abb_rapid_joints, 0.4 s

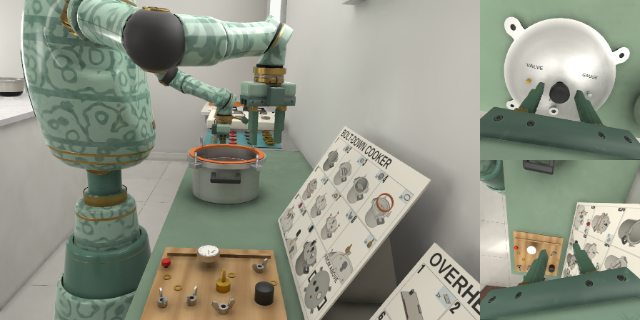R joints 69 65 -67 114 120 -116 -20, 412 -324 251, 0 1 -100, 97 26 1, 49. L joints 39 55 -63 103 85 -93 -115, 386 304 51, -1 0 -100, -13 -99 0, 60. Torso joints 414. Base. Camera 233 -1112 422, 15 95 -27, 99 -14 4
T_ROB_R: MoveAbsJ [69.5,65.0,-66.9,113.7,119.6,-115.7,-20.0], vmax, fine, tool0;
T_ROB_R: g_MoveTo 48.9;
T_ROB_L: MoveAbsJ [39.4,54.6,-63.1,102.9,85.1,-93.3,-114.8], vmax, fine, tool0;
T_ROB_L: g_MoveTo 59.6;
Set_torso [413.7];
Set_base [0.0,0.0,0.0];

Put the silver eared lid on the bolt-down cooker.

T_ROB_R: MoveAbsJ [69.5,64.9,-66.9,113.7,119.6,-115.7,-20.0], vmax, fine, tool0;
T_ROB_L: MoveAbsJ [38.9,54.4,-63.2,102.6,84.0,-92.6,-115.0], vmax, fine, tool0;
Set_base [0.1,0.0,0.0];
